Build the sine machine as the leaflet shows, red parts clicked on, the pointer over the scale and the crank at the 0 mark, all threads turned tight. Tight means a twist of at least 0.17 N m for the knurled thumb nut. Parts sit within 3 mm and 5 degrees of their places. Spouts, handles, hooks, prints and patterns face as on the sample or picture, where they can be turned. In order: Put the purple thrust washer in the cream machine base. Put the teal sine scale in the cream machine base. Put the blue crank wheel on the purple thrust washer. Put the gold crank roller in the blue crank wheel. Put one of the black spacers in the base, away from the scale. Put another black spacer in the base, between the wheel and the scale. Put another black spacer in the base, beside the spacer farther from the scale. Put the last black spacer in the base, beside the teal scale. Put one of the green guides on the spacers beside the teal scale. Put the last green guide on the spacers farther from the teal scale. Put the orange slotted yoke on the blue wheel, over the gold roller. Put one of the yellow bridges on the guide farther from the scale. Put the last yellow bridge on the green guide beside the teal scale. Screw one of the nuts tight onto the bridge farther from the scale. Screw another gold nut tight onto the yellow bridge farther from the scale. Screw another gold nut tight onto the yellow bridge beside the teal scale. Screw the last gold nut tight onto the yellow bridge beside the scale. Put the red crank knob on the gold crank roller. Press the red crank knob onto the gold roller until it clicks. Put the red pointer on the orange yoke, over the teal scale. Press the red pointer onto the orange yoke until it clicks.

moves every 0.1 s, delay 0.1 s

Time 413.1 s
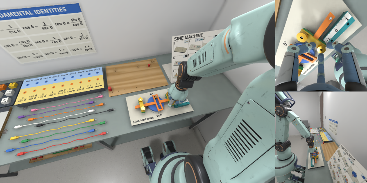C557 R549643325500600500545500411035t500475646i522513646m478513646e547510273

R500500500500446500500
R500500500500446500500
R500500500500445500500
R500500500500445500500
R500500500501445500500
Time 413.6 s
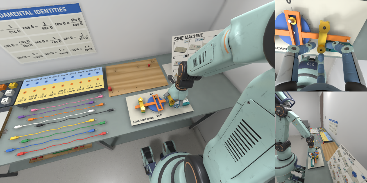C557 R549643325500600500600500504035t500475646i522513646m478513646e547510273

R500500500501445500500
R501500500500444499500
R500500500500445499500
R500500500500444500500
R500500500500445500500
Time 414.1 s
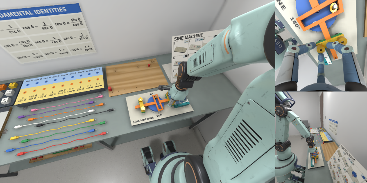C557 R549643325500600500556500583035t500475646i522513646m478513646e547510273

R500500500500445500500
R500500500500445500500
R500500500500445499500
R500500500500444499500
R500500500500444500500
